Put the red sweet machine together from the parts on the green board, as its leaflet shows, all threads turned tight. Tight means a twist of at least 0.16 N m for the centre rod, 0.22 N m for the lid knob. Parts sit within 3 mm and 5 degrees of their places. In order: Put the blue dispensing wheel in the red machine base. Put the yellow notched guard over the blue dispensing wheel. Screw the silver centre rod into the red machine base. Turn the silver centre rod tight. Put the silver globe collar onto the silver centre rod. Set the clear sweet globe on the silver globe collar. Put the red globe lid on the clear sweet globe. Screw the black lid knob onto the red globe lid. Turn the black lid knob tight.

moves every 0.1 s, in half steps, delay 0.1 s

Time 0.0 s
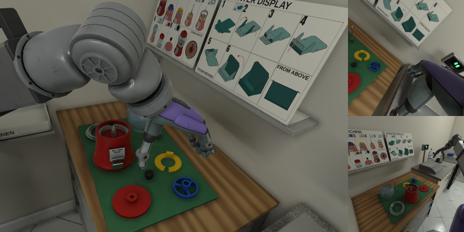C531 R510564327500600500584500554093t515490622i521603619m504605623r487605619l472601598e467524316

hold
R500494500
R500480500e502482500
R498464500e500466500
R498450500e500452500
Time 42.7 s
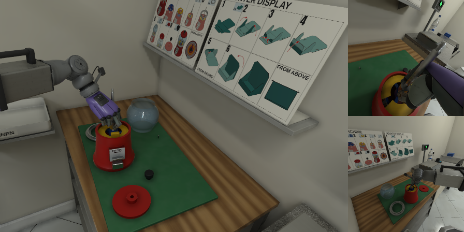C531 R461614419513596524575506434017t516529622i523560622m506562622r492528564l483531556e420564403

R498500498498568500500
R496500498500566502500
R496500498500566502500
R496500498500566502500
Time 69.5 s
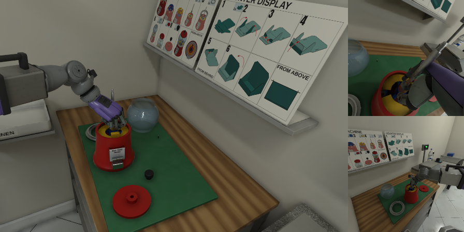C531 R461615420494597524600506500031t515524622i524571623m506570623r492532578l482532570e424564381

R506498502502390502500
R506498502504392502500
R504496502504398502500
R502496504504408502500
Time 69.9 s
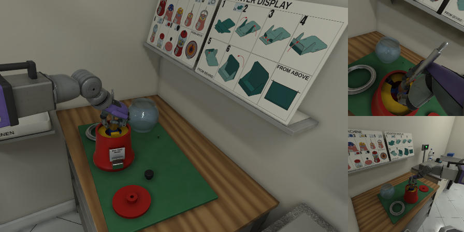C531 R461615420479597513572507569031t515524622i524571623m506570623r492532578l482532571e439564373

R502496504502416502500
R502498502502426502500
R500498502500432504500
R498498502500436504500
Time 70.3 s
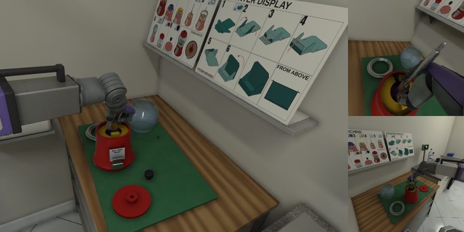C531 R462615420475597500524506597031t515524622i524571623m506570623r492532578l482532571e454564376

R498496502500438502500
R498496502500444502500
R500498502500452502500
R500498500500472502500
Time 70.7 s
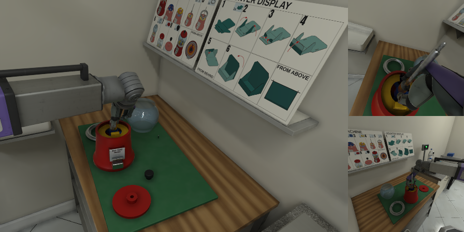C531 R461615420476597490483506598031t515524622i524571623m506570623r492532578l482532571e463564383

R500498498500488502500
hold
hold
Rt500502500i500498500
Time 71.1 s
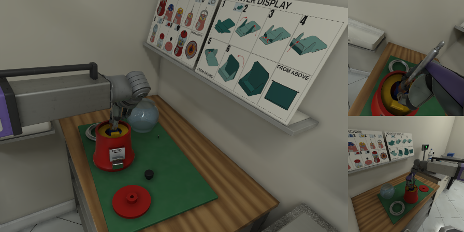C531 R461615420477596488474506596031t515524622i524571623m506570623r492532578l482532571e465564384

Rt500505500i500494500m500496500
Rt500505500
Rt500505500i500494500m500496500
Rt500499500i500494499m500496500
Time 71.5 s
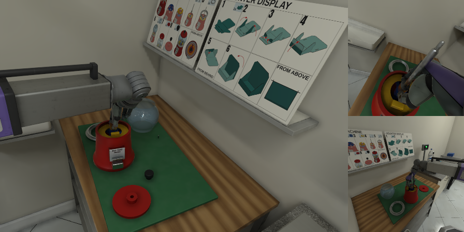C531 R461615420477596488474506596022t515528622i524565623m506566623r492532578l482532571e465564384

Ri500494499m500496500
Ri499500500m500496500
Ri499501500m500496500
Rt500505499i499500500m500499500
Rt501511497i499496499m500497498r500499497l501500498
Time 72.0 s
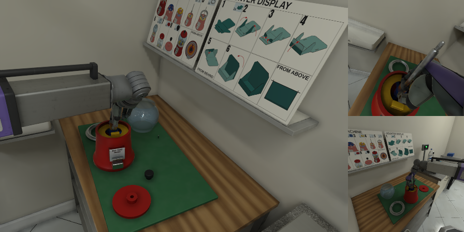C531 R461615420477596488474506596021t515527622i523563623m506563623r492532578l482532571e465564384

Rt501517495i499492499m500493497r500499496l502499496
Rt501514496r500499496
R500498498500502500500t500511497i500494499m500494498r500499496l502499496
R500498498500516500500r500499496l502499496
R500498496500534500500i499495499r500499496l501499496
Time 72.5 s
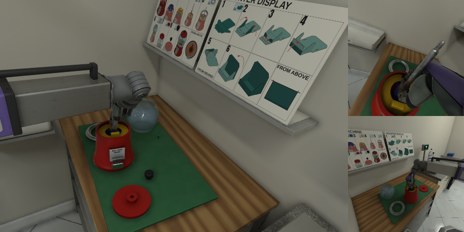C531 R461615420476596488476506597018t515529622i524562623m506562623r492530574l483531566e464564383

R500498496500550500500r500499496l501499496
R502498494500558500500t502512496r500499496l501500497
R502498494500562498500t502514496i499494499m499493497r500499496
R500498494500566498500t503515495i499493498m499492497r500499496l500501498
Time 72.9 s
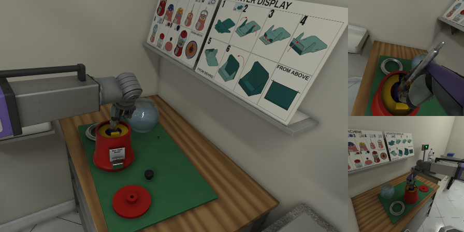C531 R461615420473596496511507599018t515529622i524562623m506563623r492529570l484530561e455564376

R500498494502570498500t502516494r500499496
R500498494502576498500t502516495r500499496l500501498
R500498494500586498500
R498498494500598500500
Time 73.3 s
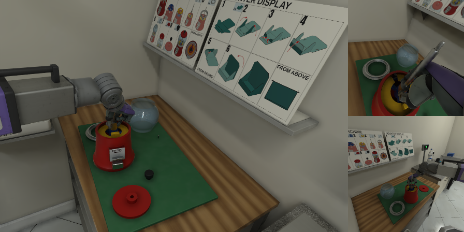C531 R461615420476596510558506581018t515529622i524562623m506563623r492528566l483531558e440564372

R496498492500608500500r499501498l500500499
R496498494500610498500
R496498494500612498500
R494498496498612498500
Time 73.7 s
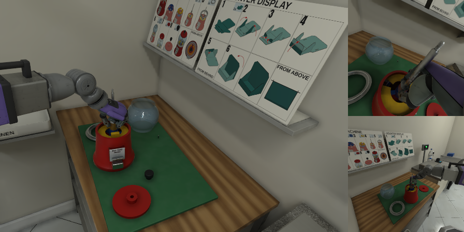C531 R461615419489596524598506520018t515529622i524562623m506563623r492529564l483531557e424564380

R496498496498604498500
R496498498498592498500
R496498498498582500500
R496498498498576500500
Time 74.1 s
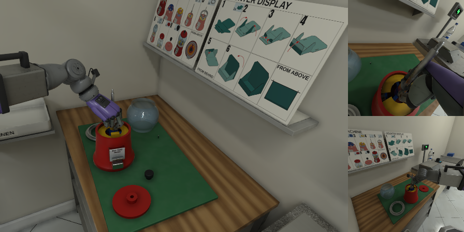C531 R461615419508596526588505452018t515529622i524562623m506563623r492529564l483531556e419564396

R496498498498568502500
R498498498498566502500
R498498498498564502500
R496498500498562500500
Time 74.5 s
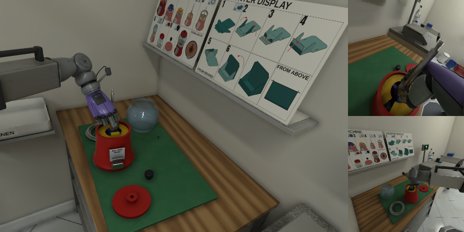C531 R461615419519596519555505417018t515529622i524562623m506563623r492529564l483531556e422565410

R496498500500562500500
R498498500500562502500
R498498500500558502500
R498498500500550502500
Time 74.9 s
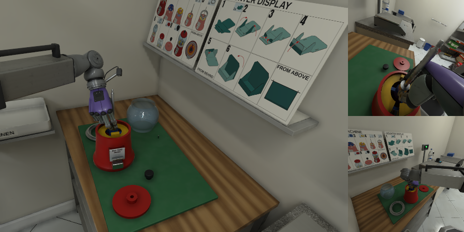C531 R461615419525596509515506401018t515529622i524562623m506563623r492529564l483531556e429565421

R498498498500532500500t501513496m500493497r500500498
Rt501510497i499495499m500495498
hold
Rt501512496i499494499m500494498
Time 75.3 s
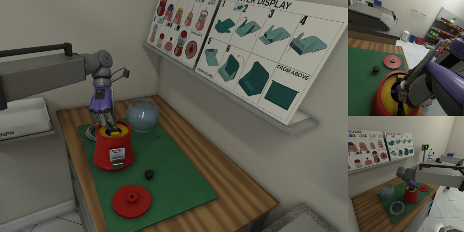C531 R460615420527596504496505400018t516529622i524562623m506563623r492529564l483531556e433565423

Rt501514495i498493498m500493497
Rt500508498i499496499m500496499r500500499
R500498498500496502500t500501500i500499500m500499500r500501500
R500498498500492502500t500499500i500501500m500501500r499500500
R500498496500492500500i500501500r499500500
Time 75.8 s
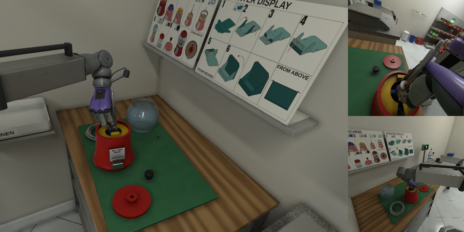C531 R460615420526597504497505400020t516528622i524563623m506563623r492529564l483531556e432565423

R500498496500484500500t500499500i500501500m500501500r500500499
R502500496500470500500t500499500i500501500m500502500r500500499
R502498496500456500500t500496500i500505500m500505500
R502498496500444500500t499496500i500506500m500506500r500501505l500500506
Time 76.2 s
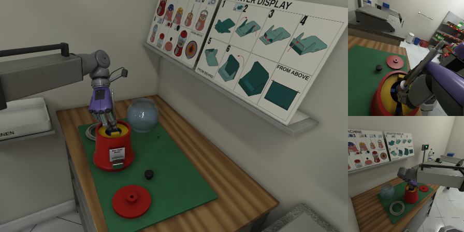C531 R461615419525597508513505401023t516526622i524564623m506565623r492529564l483531556e428565419

R502498496502440500500t499498500r500501506l500500505
R502498496502438500500t499500500l500501509
R502498496502438498500t500501500i500501500r499501508l500501505
R502498496500438498500r499501507l501500506
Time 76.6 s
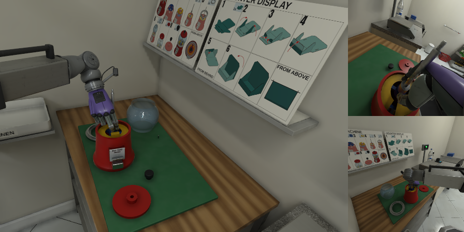C531 R461615419518597518552506415031t515523622i524570623m506570623r492530570l482531563e422565408

R502498496500438500500r499501506l500500505
R502498496500434500500
R504498496502428500500r500501501l500501502
R504498496502420500500l500501502
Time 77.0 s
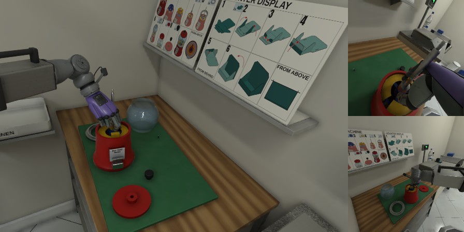C531 R461615419509597523584505447031t515524622i524570623m506570623r491531578l482531569e419564395

R506498498502410500500
R506498500502398500500l500501502
R506498500502392502500
R506498500502390502500
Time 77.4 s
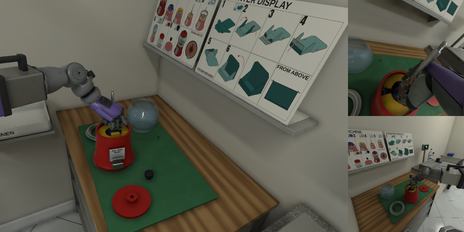C531 R461615420492597524599506509031t515524622i524570623m506570623r491532578l482532570e425564379

R506496500504390500500
R504496502504394500500
R504496504504402502500
R504496504502412502500
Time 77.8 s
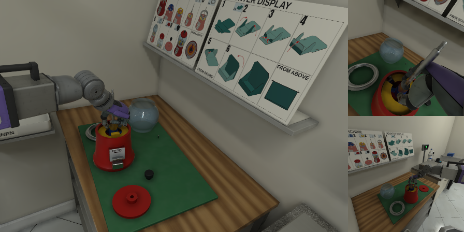C531 R461615420478597511566506575031t515524622i524570623m506570623r491532578l482532570e441564373

R502498504502422502500
R500498502502428502500
R500498502500434504500
R498498502500436504500
